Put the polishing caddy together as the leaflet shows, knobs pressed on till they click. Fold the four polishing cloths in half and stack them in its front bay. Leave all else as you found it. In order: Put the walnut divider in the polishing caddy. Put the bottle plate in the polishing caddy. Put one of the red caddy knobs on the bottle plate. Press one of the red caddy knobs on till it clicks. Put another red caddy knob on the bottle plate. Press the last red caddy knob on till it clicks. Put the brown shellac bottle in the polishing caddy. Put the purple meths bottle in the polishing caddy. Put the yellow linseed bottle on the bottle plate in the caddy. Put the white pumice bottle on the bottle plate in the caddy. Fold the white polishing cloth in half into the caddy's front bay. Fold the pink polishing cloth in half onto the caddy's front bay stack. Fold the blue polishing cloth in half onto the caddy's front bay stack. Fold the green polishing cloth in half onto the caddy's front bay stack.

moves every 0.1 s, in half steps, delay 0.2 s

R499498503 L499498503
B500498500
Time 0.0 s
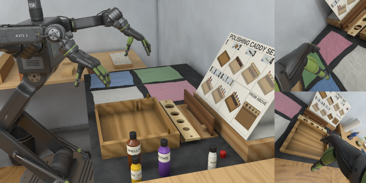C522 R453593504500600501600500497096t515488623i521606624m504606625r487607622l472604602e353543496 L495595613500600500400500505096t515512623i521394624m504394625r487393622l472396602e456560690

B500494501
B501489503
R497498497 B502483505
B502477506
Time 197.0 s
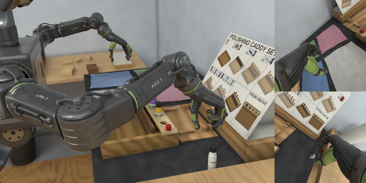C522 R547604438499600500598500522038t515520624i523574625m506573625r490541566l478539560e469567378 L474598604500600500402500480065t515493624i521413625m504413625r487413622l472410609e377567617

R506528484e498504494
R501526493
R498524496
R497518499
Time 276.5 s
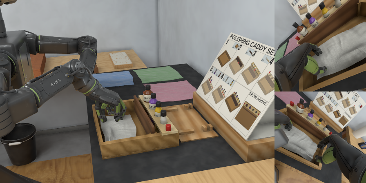C522 R470615477499600506597500525030t515524624i524569625m506569625r491541566l478539560e412570399 L467639523502600496403501476053t515487624i524420625m506418626r490460566l479461560e435578595

L491502504499496503500m500502500
L491502504501496502500
L492500501m499502500
hold
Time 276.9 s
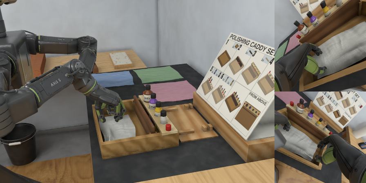C522 R470615477499600506597500525030t515524624i524569625m506569625r491541566l478539560e412570399 L465639523502600496404501473053t515487624i524420625m507419625r490460566l479461560e435579595

hold
hold
L499494503
L499486503m500501500
L499474503
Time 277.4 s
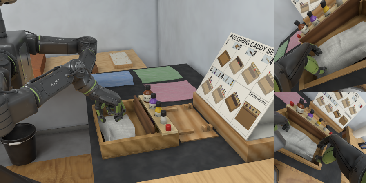C522 R470615477499600506597500525030t515524624i524569625m506569625r491541566l478539560e412570399 L465639523501600496404500473052t515487624i524420625m506420626r490460566l479461560e435579594

L498462501m500499500
L499452503
L500446504
L496444506498502501500
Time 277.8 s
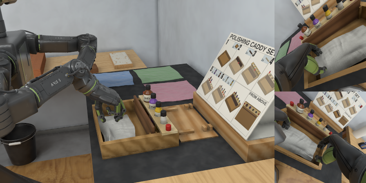C522 R470615477499600506597500525030t515524624i524569625m506569625r491541566l478539560e412570399 L465632523501600496404500473052t515487624i524420625m506420626r490460566l479461560e436575595

L492444508498504501500
L491448510497506499500
L491456510
L491464510498504501500
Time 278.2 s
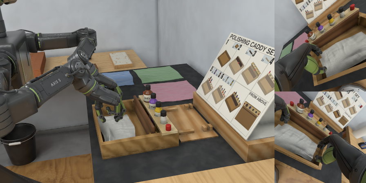C522 R470615477499600506597500525030t515524624i524569625m506569625r491541566l478539560e412570399 L464621525501600495403500475052t515487624i524420625m506420626r490460566l479461560e435568598

L492470508498504501500
L494478507
L495486504
L496492502
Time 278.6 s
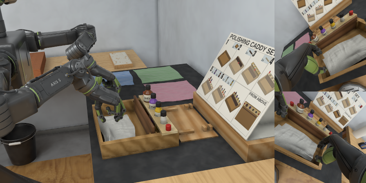C522 R470615477499600506597500525030t515524624i524569625m506569625r491541566l478539560e412570399 L463615526501600494403500477052t515487624i524420625m506420626r490460566l479461560e434565601

hold
hold
hold
B502503500
B510512501
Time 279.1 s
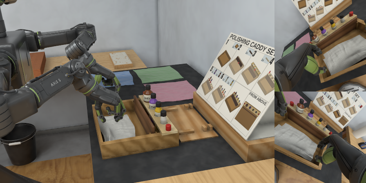C522 R470615477499600506597500525030t515524624i524569625m506569625r491541566l478539560e412570399 L463614526501600494403500477052t515487624i524420625m506420626r490460566l479461560e434564601

B520525501
B529536501
B533541501
B533541502
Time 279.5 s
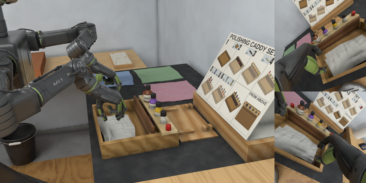C522 R473615484499600506597499525030t515524624i524569625m506569625r491541566l478539560e418571410 L466613533501600495403500477052t515487624i524420625m506420626r490460566l479461560e439564612

L498498496500502500500 B528536501
B520525501
B510512500
hold
